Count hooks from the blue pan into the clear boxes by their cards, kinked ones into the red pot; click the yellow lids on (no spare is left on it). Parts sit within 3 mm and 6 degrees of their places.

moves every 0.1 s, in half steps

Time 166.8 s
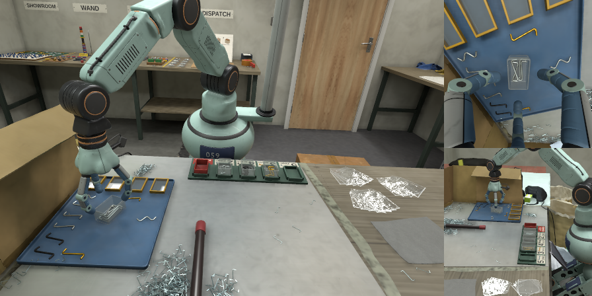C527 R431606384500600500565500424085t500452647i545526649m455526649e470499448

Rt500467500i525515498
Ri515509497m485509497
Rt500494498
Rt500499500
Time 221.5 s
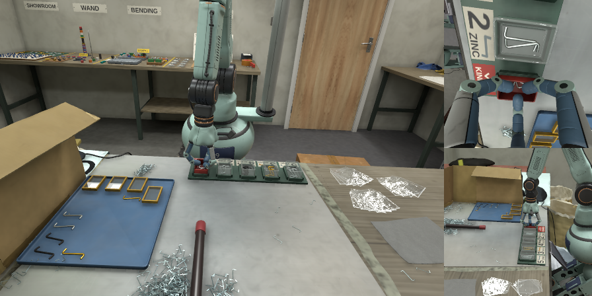C527 R489615443500600500457500410016t500483633i513509631m486508632e496472475

hold
Ri505501502
R502498499i506501502
R502480499
R499460498500496500500i504500502
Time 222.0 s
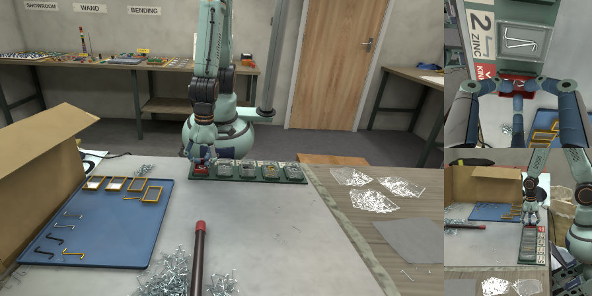C527 R489613442500600500457500410020t500483633i517509633m485509633e497471477

R489452490500486500500i499499500
R479454476502476499500i497499499
R472468466502468499500
R472484464500464500500
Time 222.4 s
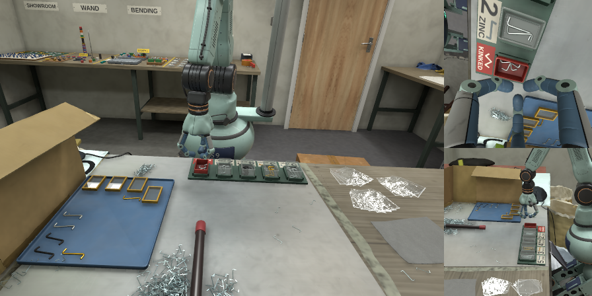C527 R484604437500600500476500403019t500483633i516509633m485509633e497469484

R472492464500466500500
R473492468500468500500i499500500
R479494476500474500500
R487496486500484500500
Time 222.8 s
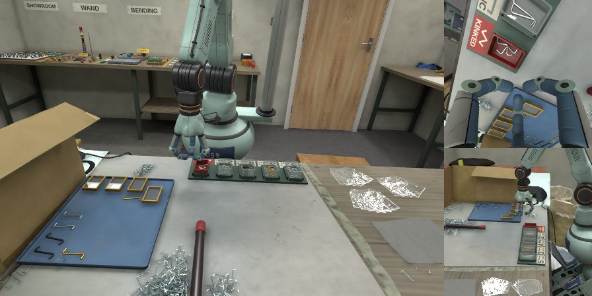C527 R480602431500600500497500400018t500483633i515509633m485509633e496470481

R494498492500492500500
hold
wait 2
Rt500498502i502501502m498501502
Rt500484511i514508511m486508511
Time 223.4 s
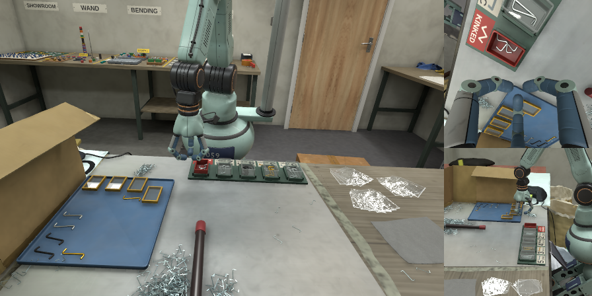C527 R479602430500600500500500400019t500483633i515509633m485509633e495470480

Rt500464516i534520517m466520517
Rt500448512i548528512m452528512
Rt500452503i543525503m457525503
Rt500469498
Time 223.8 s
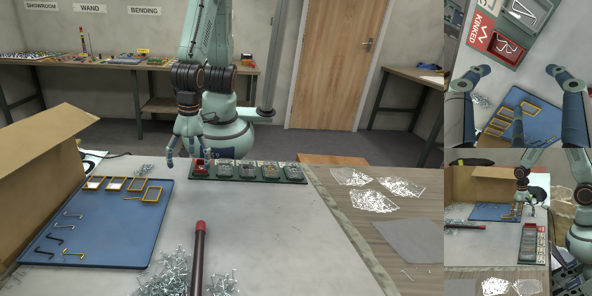C527 R479602430500600500500500400122t500432649i560535650m440535650e495470480

hold
hold
hold
R487500495500490500500t500512500i490494500m510494500
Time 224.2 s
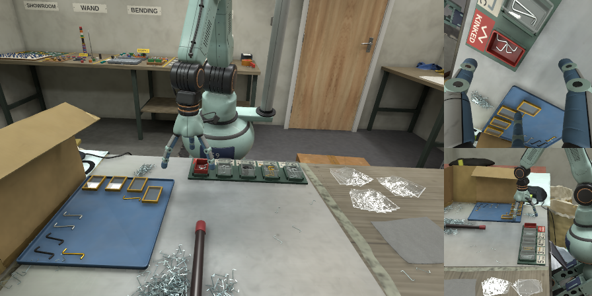C527 R479602430500600500500500400142t500418647i571541647m429541647e495470480

R470502487500478500500
R452502479500466500500t500511499i491495499
R434504474500454500500t500507499i492495499m508496499
R423504468500444500500t500506499i491495499m508495499
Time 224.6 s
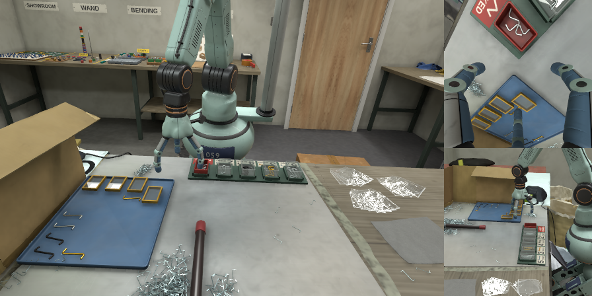C527 R469603426500600500525500403120t500432647i559534647m441534647e492472476

R417506464500438500500t500505500i490494500m509495499
R414514463498434501500t500506500i490494500m509494500
R420522465498436501500t500507500i489494500m510494500
R431526471500444500500t500508500i490494500m511494500
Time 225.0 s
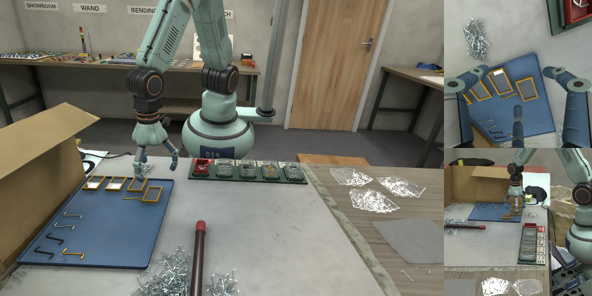C527 R451605418501600500567500426097t500440647i546527647m452528647e483478467

R444528476500452500500t500508500i490494500m510494500
R460524482498464501500t500508500i490494500m510494500
R476516491499478503500t500508500i496498500m504497500
R488508497499488503500t500508500i496498500m504498500
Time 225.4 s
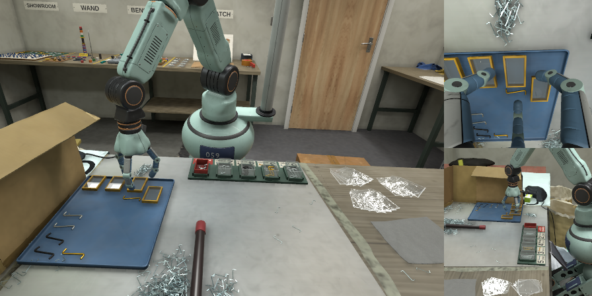C527 R442610414501600500584500446075t500449647i536521647m463522647e477484461

Rt500512500m504498500
Rt500502500i496497499m505498499
Rt500504499i490494498m510494498
Rt500501500i499499500m501499500
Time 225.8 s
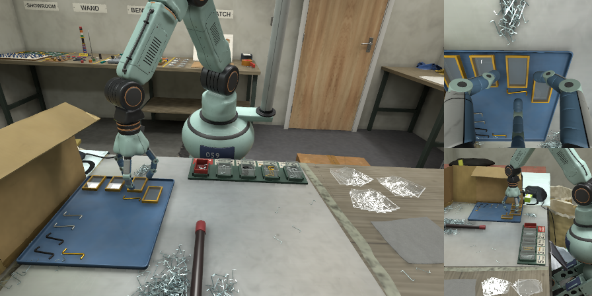C527 R441611414500600500586500449061t500457646i531518646m468518646e476484461

Rt500506500i497498500m503498500
Rt500503500i504503501m496502501
Rt500502500
R500502500
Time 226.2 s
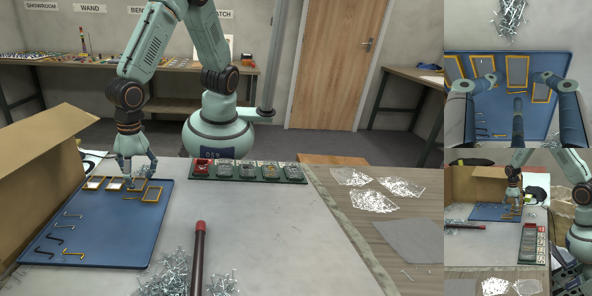C527 R441611414500600500586500449058t500462646i532518646m468518646e476484461

R500514504
R499528507i501500500
R501532506
R501528502
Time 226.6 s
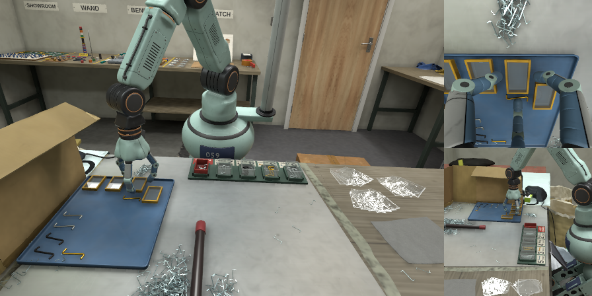C527 R441616415500600500586500448060t500462646i533519646m467519646e475486459

R500514500
R500504500
hold
hold
Rt500505500i495497500m505497500
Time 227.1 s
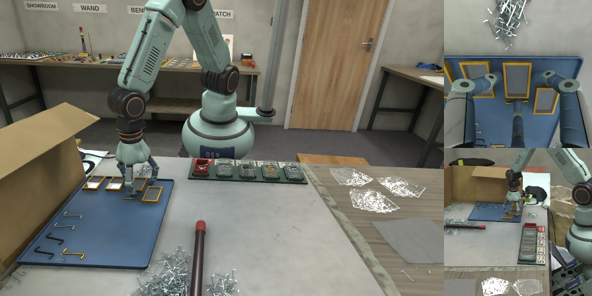C527 R441618415500600500586500449060t500462646i533519646m467519646e474487458

Rt500511500i490494500m510494500
Rt500511500i490494500m510494500
Rt500508500i493496500m507496500
Rt500505498i493496497m507496497
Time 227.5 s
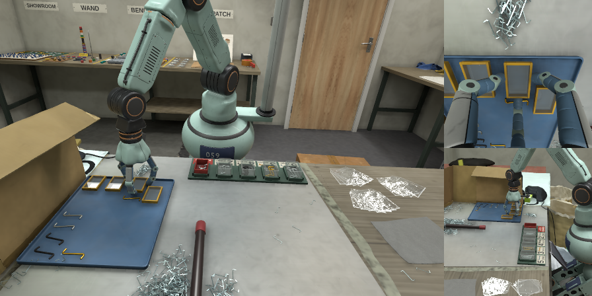C527 R441617415500600500586500449048t500468647i528517648m472516648e474487458

Rt500511495i485491493m515491493
Rt500516493i479487489m521488489
Ri480488491m520489491
hold
hold
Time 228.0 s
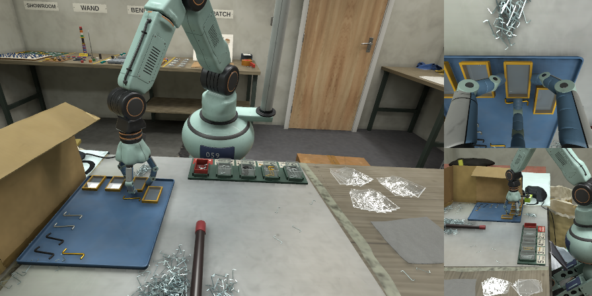C527 R441618415500600500586500449046t500469646i527516646m474515646e474487458

R500482500
R505464502
R523446508
R547438517
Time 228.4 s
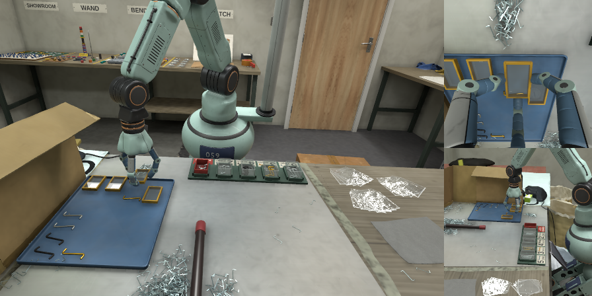C527 R444609416500600500586500449046t500469646i527516646m474515646e478483462

R575450528
R598470536
R611486541
R614496542
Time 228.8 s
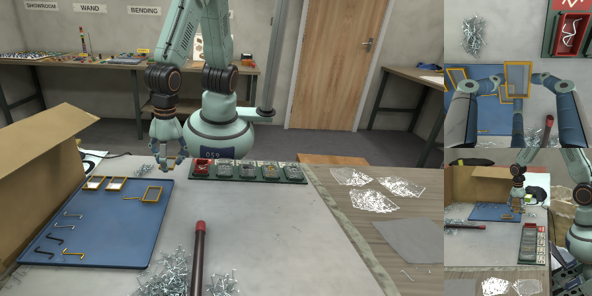C527 R466603424499600500586501448046t500469646i527516646m474515646e490474473

R612500543
R612500543i481487491
R613500540
R611502539
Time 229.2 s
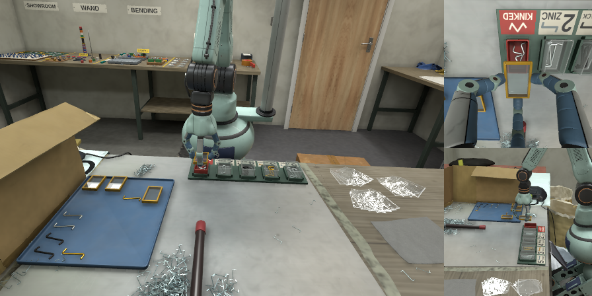C527 R491603434499600500586501449046t500469646i527515646m474515646e498469483

R596506535
R580512529
R554516518
R533516512
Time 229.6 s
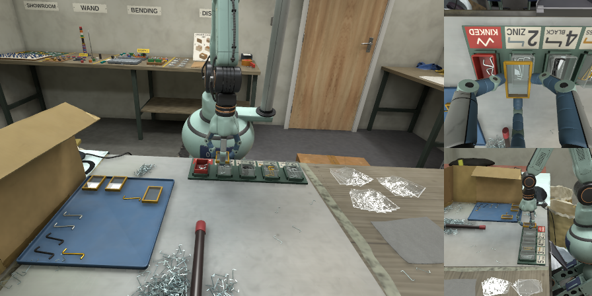C527 R506605440499600500586500448046t500469646i527515646m474515646e501468485

R515510504
hold
hold
hold
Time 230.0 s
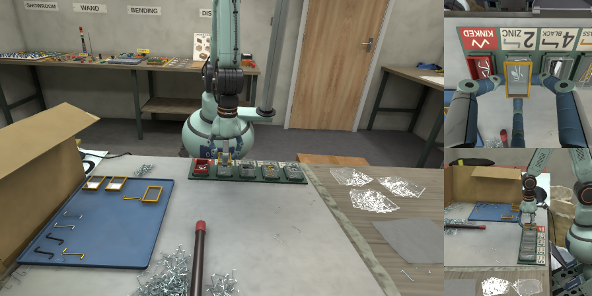C527 R507606440500600500586500448046t500469646i527515646m474515646e501469484

hold
R502508499
R503514501
R501514502
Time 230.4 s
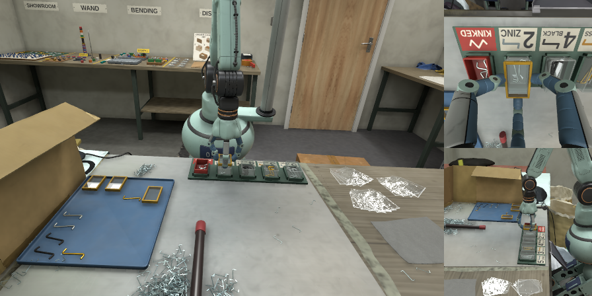C527 R507608440500600500586500449046t500469646i527515646m474515646e501469482

R500510500
R500506500
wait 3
Rt500508498i490493497m509495497
Rt500499500i499500500m501500500
Rt500498500i502501500m498501500
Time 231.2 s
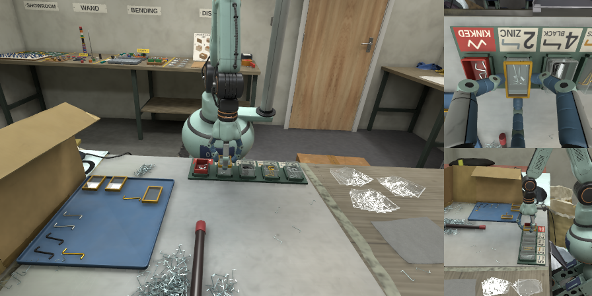C527 R507609440500600500586500448047t500468647i528516647m473515646e502470481

Rt500496500i503502500m497502500
Rt500495500i504503500m495503500
Ri504503500m495503500
Ri503502500
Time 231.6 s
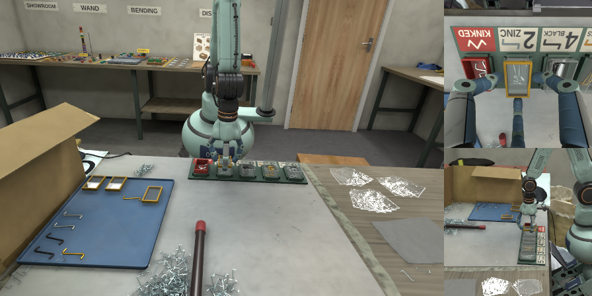C527 R507609440500600500586500448058t500462647i532519647m469518646e502470481

hold
hold
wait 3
R500496500
R500488500
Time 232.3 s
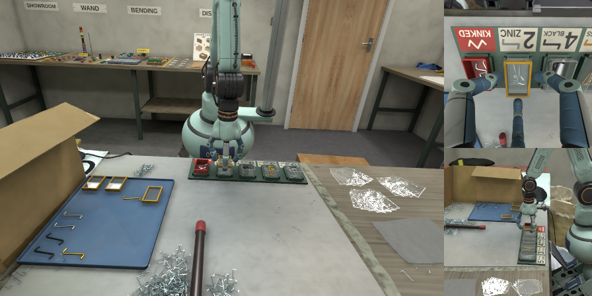C527 R507609440500600500586500448061t500462647i533520647m467519646e502470481

R500484500
R500484500
R500488500
hold
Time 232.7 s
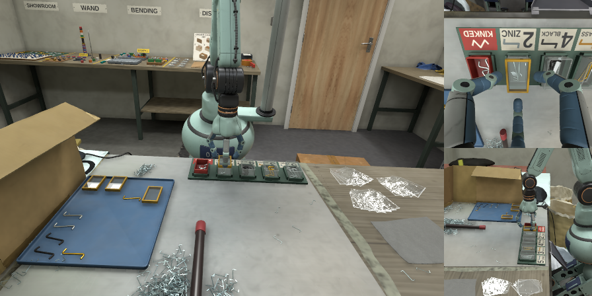C527 R507606440500600500586500448061t500462647i533520647m467519646e501468485

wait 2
Rt500506502i496497502m504498502
hold
Rt500506502m504498502
Rt500506502i496498502m504498502
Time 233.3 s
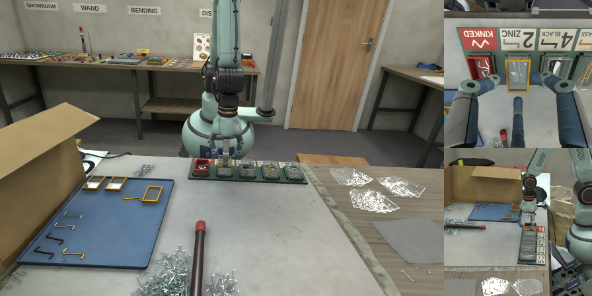C527 R507606440500600500586500448052t500467649i530517649m470517648e501468485

Rt500507501i495498501m504497501
Rt500509500i494497500m505497500
Rt500510499i493496500m506496500
Rt500511498i493496499m506496499
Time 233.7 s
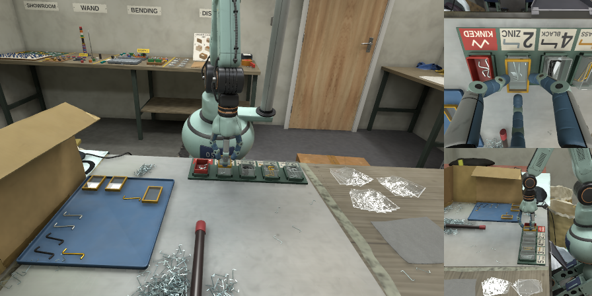C527 R507606440500600500586500448037t500477649i524514649m475514649e501468485

Rt500511498i493496499m506496500
Rt500511497i492495498m507496499
Rt500511497i492495498m507496499
Rt500508497m508496498
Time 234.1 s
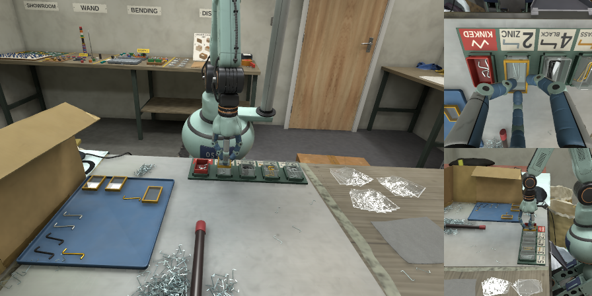C527 R507606440500600500586500448022t500489647i521513650m481510649e501468485

Rt500504500i494496497m509496498
R498502505t500502502m507496499
R498504510t500501502m506497499
R498506512m505497500
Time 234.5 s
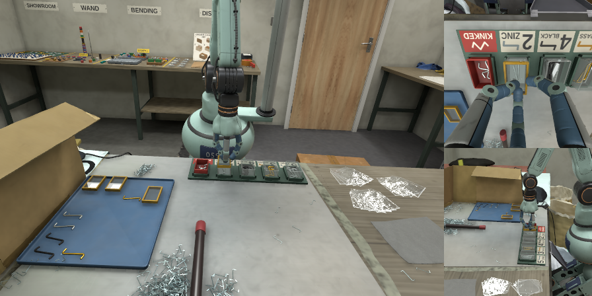C527 R507606441500600500586500448010t500495647i518514648m490506647e501468485

R498506510m506497499
R498508505t500502499i498493498m502498498
R497512503t500505498i494491497m505497497
R497516503
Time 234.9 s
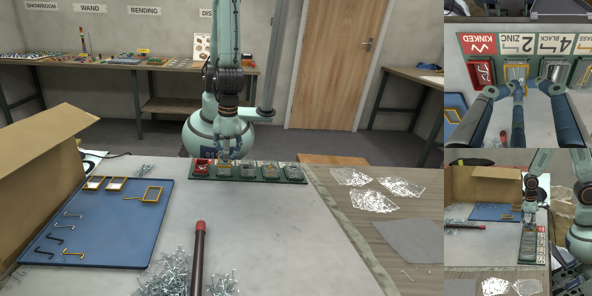C527 R507606442501600500586499448009t500495647i517515648m492505647e501468485

R497520503t500507496i491489495m508495495
R497524503t500506497
R497524503t500506497i490489495
R497524503t500506497i489488494m509493495
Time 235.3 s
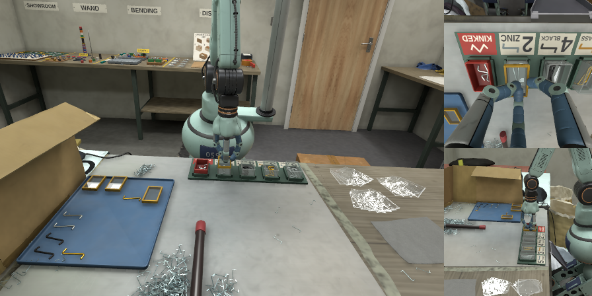C527 R507607442501600499586499448008t500497646i517516648m492506646e501468485

Rt500507496i488487493m510493494
R497516503t500508496i487486493m512492494
R497508503i486485492m512491493
R497498503t500509496i485485492m513491493
R497490503t500510495i484485491m514490492
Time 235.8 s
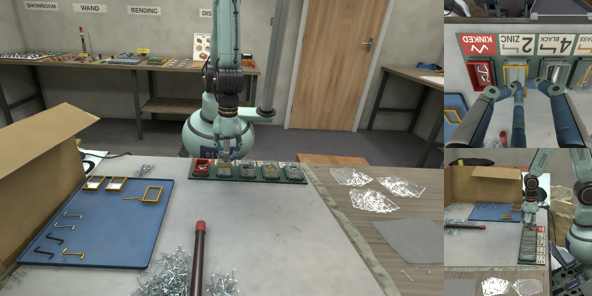C527 R507607442501600500586499448006t500498646i516515647m493506646e501468485

R496490502501500502500t500510494i484485491m515490491
Rt500511493i485486490m516489489
Rt500512493m517489489
Rt500513492i485486489m518488488
Ri484486489m519488487
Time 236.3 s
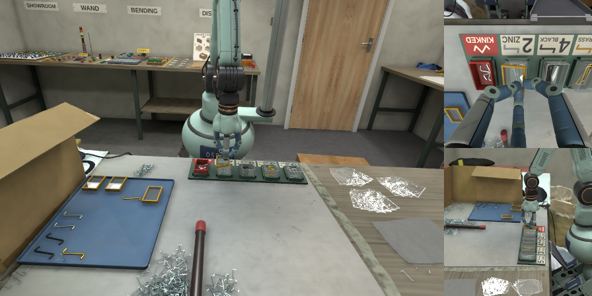C527 R507605443500600500585500448002t500498646i512511646m493505646e501468487

R503502501t500514491i483486488m520487486
R507504501t500512492i485487489m517489488
R507508501t500505497i495493496m509494495
R506512499t500499499i503498500m503498498
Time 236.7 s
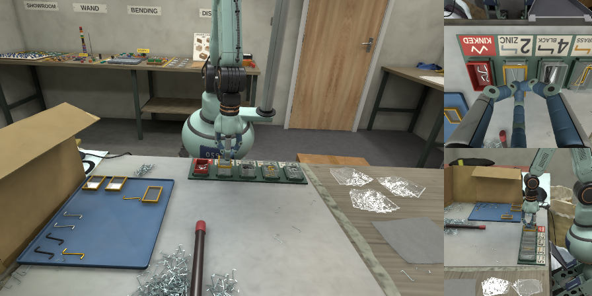C527 R508606443500600500585500448000t500498645i507507643m493506646e501468486

R508510499m502497499
R506508499i503500501
R504506500
Rt500499500i501500502m501500501
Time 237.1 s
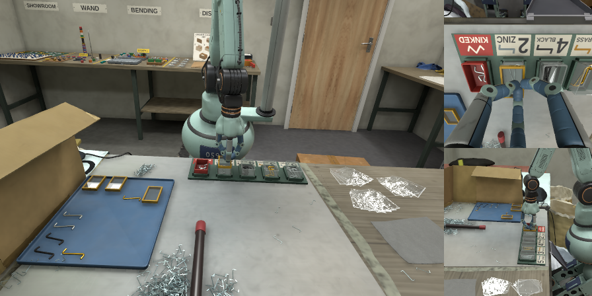C527 R510607443500600500586500448002t500495646i511507645m492504646e502468485

Rt500499501i500500502
Rt500500501i499499502m502500501
Ri497498501m503500501
Ri496498500m503499500
Rt500501500i495497500
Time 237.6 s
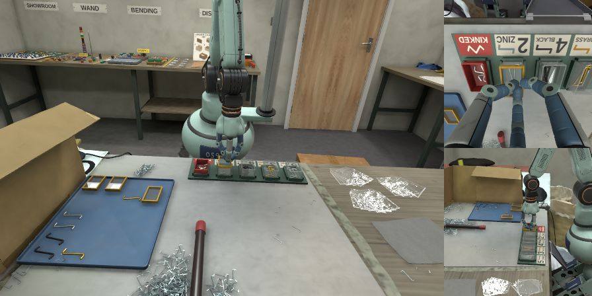C527 R510607443500600500586500448002t500494647i510506647m492503647e502468485

Ri495497500m501501500
R498506501t500502500i495497500m501500500
R498500501t500508496i490494494m510495494
R500494500t500523484i473483477m529484477
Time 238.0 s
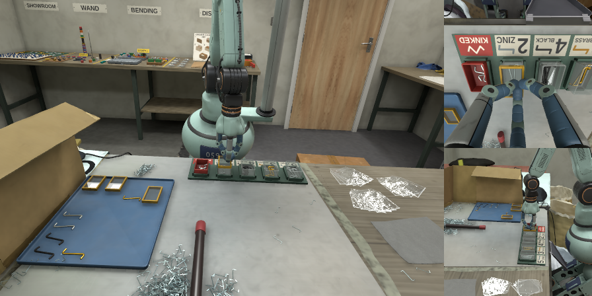C527 R510606443500600500586500448000t500494647i507505647m492504647e502468485

R500488500t500535471i461477456m541477455
R500484500t500538467i460475450m543475448
R500490500
R500496500t500536468i461475451
